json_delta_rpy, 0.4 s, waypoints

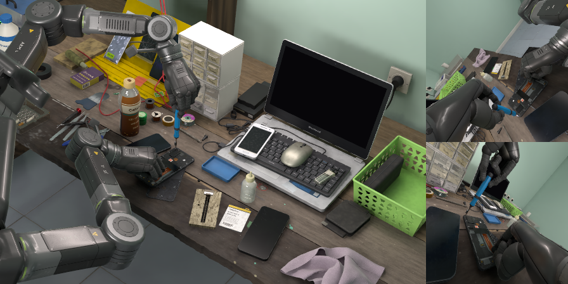R 472 230 18, 42 7 -91, 91 -2 42, 0, tips 21 44 80, 17 48 125, 6 43 74, -10 40 66, -22 38 60. L 542 344 137, 4 2 -100, -41 91 0, 3, tips 15 -34 124, 16 -58 125, 7 -45 62, -10 -43 56, -22 -42 51. Camera 329 -1141 1264, 16 76 -63, 99 -15 7

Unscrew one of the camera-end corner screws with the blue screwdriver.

{"right": {"position": {"x": 0.2, "y": 0.1, "z": -0.3}, "rotation": {"roll": -0.1, "pitch": 0.0, "yaw": 0.0}, "thumb": {"thumb_x": -0.3, "thumb_y": 0.2, "thumb_z": -0.3}, "index": {"index_x": -0.1, "index_y": -0.3, "index_z": -0.8}, "middle": {"middle_x": 0.4, "middle_y": 0.0, "middle_z": -0.1}, "ring": {"ring_x": 0.0, "ring_y": 0.0, "ring_z": -0.1}, "little": {"little_x": 0.1, "little_y": 0.0, "little_z": 0.5}}, "left": {"position": {"x": 2.7, "y": 2.1, "z": -1.5}, "rotation": {"roll": -0.3, "pitch": -0.1, "yaw": 41.7}, "grip": 0.00, "thumb": {"thumb_x": 2.0, "thumb_y": -13.9, "thumb_z": -4.5}, "index": {"index_x": 1.9, "index_y": 12.0, "index_z": -4.3}, "middle": {"middle_x": -0.1, "middle_y": 0.7, "middle_z": 0.8}, "ring": {"ring_x": -0.2, "ring_y": -0.3, "ring_z": -0.2}, "little": {"little_x": 0.4, "little_y": 0.0, "little_z": 0.0}}}
